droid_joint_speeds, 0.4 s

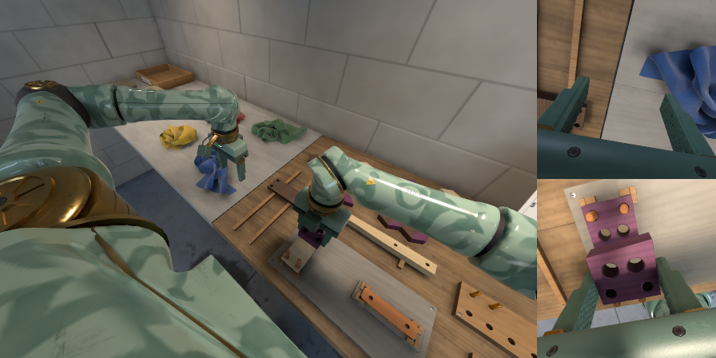R joints 88 -10 -95 83 -130 103 60, 370 129 114, 0 -1 -100, 1 -100 1, 58. L joints 100 86 -102 117 117 -99 63, 366 427 142, -1 0 -100, -1 100 0, 74. Torso joints 356. Base. Camera 119 55 553, 52 46 -72, 67 -74 0

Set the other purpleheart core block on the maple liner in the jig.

[-0.03, -0.03, -0.02, -0.04, -0.02, -0.02, 0.03, 0.57, 0.00, 0.00, 0.00, 0.00, 0.00, 0.00, -0.01, 0.32, 0.000, 0.000, 0.000, 0.000]
